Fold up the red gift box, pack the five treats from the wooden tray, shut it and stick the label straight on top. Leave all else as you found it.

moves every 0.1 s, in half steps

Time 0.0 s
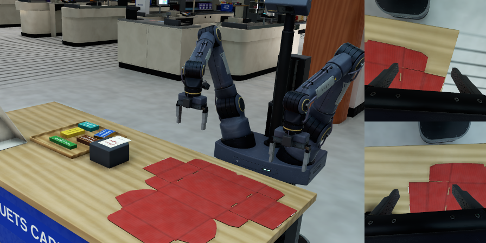C519 R512634639500600500583500444110e530553712 L597645575500600500583500444110e653554621

R502498502 L502498502
R502494502 L502494502
R500484500e500486498 L500484500e498486500
R500470500e498468498 L500470500e498468498
R502458502e498458500 L500458502e500458498
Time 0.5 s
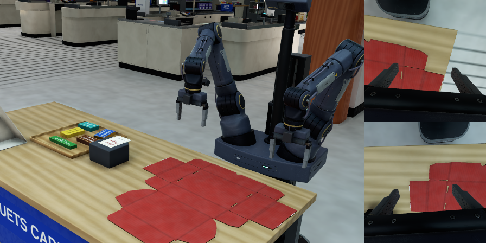C519 R512630639500600500583500444110e530549712 L597640575500600500583500444110e653551621

R502448502e502456502 L502448502e502456502
R502448502e502458502 L502448502e502458502
R502454502e500458500 L502454502e500458500
R500458502e500460500 L502458502e500460500
R500458500e500460500 L500458500e500460500
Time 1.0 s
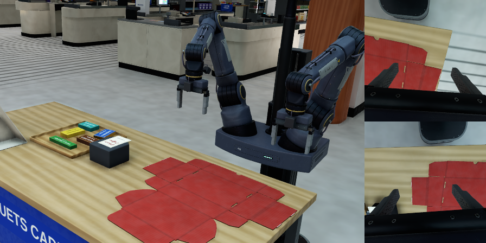C519 R512617639500600500583500444110e530538713 L598627575500600500583500444110e653539621

R502460502e498460498 L500460500e498460498
R502460502e498458500 L502460502e498460498
R502460502e500460498 L502460502e500460500
R502460502e500460498 L502460502e500460500
R502468500e499460496 L502468502e496460497
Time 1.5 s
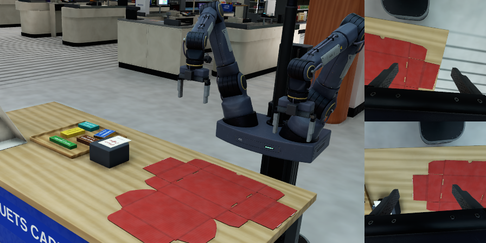C519 R512606639500600500583500444110e530526713 L597616575500600500583500444110e653528621

R500480500e497468495 L500480502e497470495
R500492502
hold
hold
hold
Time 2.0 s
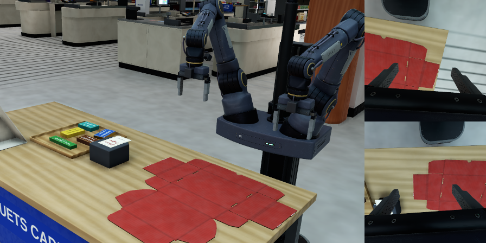C519 R512605639500600500583500444110e530523712 L597615575500600500583500444110e653524621

hold
B501503499
B505513496
B509524493
B510528492
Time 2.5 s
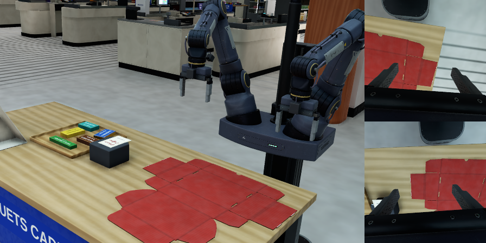C519 R516605635500600500582500443110e533523708 L600615570500600500582500443110e655524615

L507500497 B507519494
hold
hold
hold
hold
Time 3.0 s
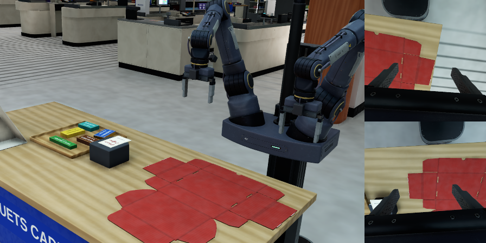C519 R517604633500600500581500442110e536523705 L601614567500600500581500442110e658524611

hold
hold
hold
hold
R476538472498502498460 L470530473502502502460
R452576442498504498460 L437562446502504502460
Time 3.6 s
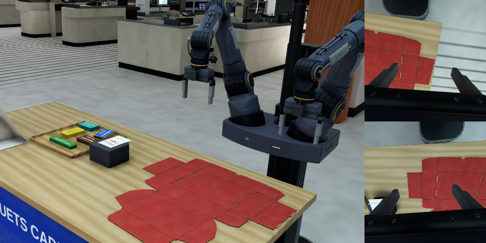C519 R515607631501600499581499441110e534523702 L599617565499600500581501442110e655525608

R440592430498506498460 L423578434502506502460
R443588433496506497500 L425574436501506504500
R443586437494506497460 L426572438501506504460
R443588435494506497460 L424572438501506504465
R443590433496504497469 L423572436501506504500
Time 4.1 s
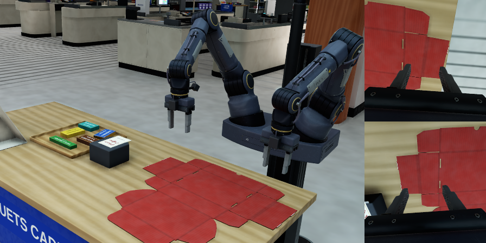C519 R499633612504600498578495437063e520535677 L578638547497600503578504437051e633540587

R443588433496504497500 L425572436501506506500
R441590433496506499500 L425576436
R441588433496506499500 L427574436501504504500
R447582437 L430568441
R448578442 L434564443
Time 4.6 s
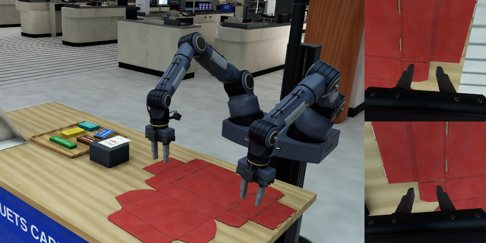C519 R483657594507600496575492434045e509558657 L557658529495600506575508434045e614567574

R464552460 L453544463
R486520484 L482518485
hold
hold
hold
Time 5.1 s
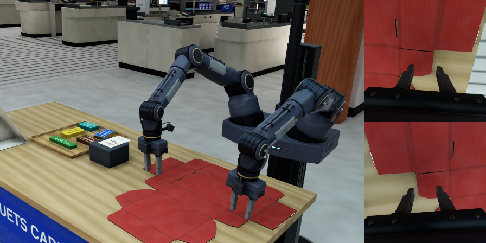C519 R479664588506600495575492434045e507567652 L551664524494600505575508434045e608578573

hold
L500498502
L501496504
hold
hold
